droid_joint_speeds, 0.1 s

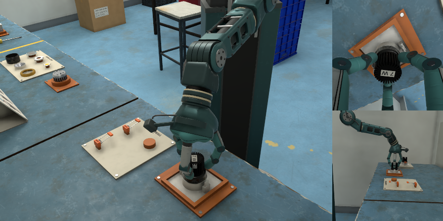R joints 39 -2 83 11 -42 163, 361 -207 64, 0 0 -100, -89 46 0, 43, tips 0 -30 152, 26 15 153, -26 15 153. Torso joints 837. Base. Camera 889 -272 555, -84 1 -54, 5 100 -5

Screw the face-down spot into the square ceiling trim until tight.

[0.28, 0.11, -0.14, 1.19, -0.45, -1.99, 0.70, 0.000, -0.012, 0.001, 0.012, 0.004, 0.002, 0.000, 0.000, 0.000, 0.000, 0.000, 0.000, 0.00]
